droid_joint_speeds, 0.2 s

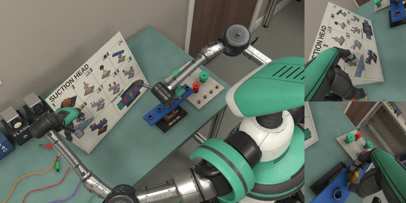R joints 112 -2 -101 90 90 -113 157, 418 47 968, 0 0 -100, 35 -94 0, 26, tips 14 25 124, 24 66 126, 6 67 125, -10 43 56, -22 42 51. L joints 65 61 -23 74 95 -99 -52, 520 419 1051, 1 0 -100, -51 86 0, 65, tips 15 -7 125, 24 -87 126, 7 -87 125, -10 -41 66, -21 -39 59. Torso joints 236. Base. Camera -102 610 2099, 41 -37 -83, -68 -74 -1

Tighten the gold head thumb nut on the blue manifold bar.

[0.64, 0.29, -0.43, 0.88, -0.26, 1.03, -1.22, 0.69, -0.001, -0.005, 0.001, 0.001, 0.010, 0.001, -0.001, 0.009, 0.001, 0.000, 0.000, 0.000, 0.000, 0.000, 0.000, -0.04, 0.02, 0.01, 0.03, 0.01, 0.02, 0.00, 0.32, 0.000, 0.000, 0.000, 0.000, 0.000, 0.000, 0.000, 0.000, 0.000, 0.000, 0.000, 0.000, 0.000, 0.000, 0.000, 0.008, 0.000, 0.000, 0.00]
